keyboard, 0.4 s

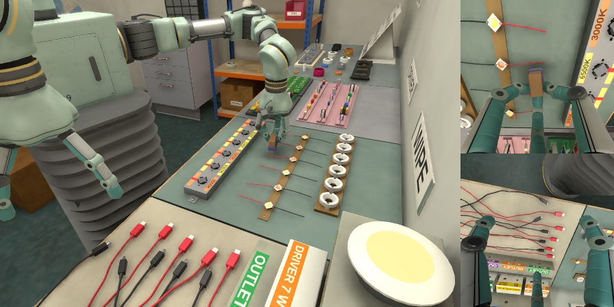R -261 247 310, 0 100 0, 73 0 69, 142, tips 0 -82 147, 71 41 147, -71 41 147. L 109 415 695, 0 100 0, -100 0 -8, 10, tips 0 16 146, 11 -11 145, -7 -3 142. Base. Camera 470, -3 56 83, 100 6 0

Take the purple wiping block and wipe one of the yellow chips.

L> a12 r10 s45 q12 x10 index 1 1 0 middle -2 -2 1
